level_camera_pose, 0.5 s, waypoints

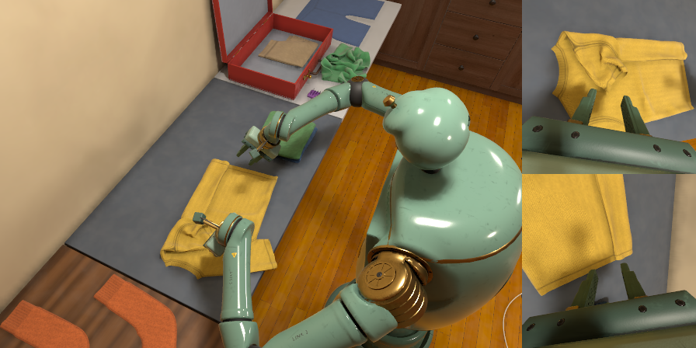R -38 985 872, -52 84 16, -79 -54 27, 39. L -112 979 572, -31 84 45, 60 -19 77, 42. Base. Camera 1862, 1 78 63, 100 -1 0
R491746468448584516421446527039 L472745393469584545560481577042 B500500500

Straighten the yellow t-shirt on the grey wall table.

R496746466459590513414457529039 L478744393469588535530474592045
